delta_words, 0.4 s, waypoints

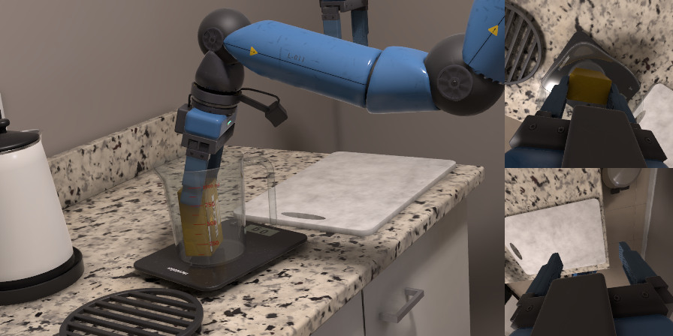R 156 253 1579, 0 100 0, 56 0 83, 94. L -112 362 1141, -28 96 8, 24 -1 97, 62. Camera 483, -3 29 96, 100 10 0

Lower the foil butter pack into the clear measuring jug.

R right 0 L right 1 down 5 tipaway 0 close 10
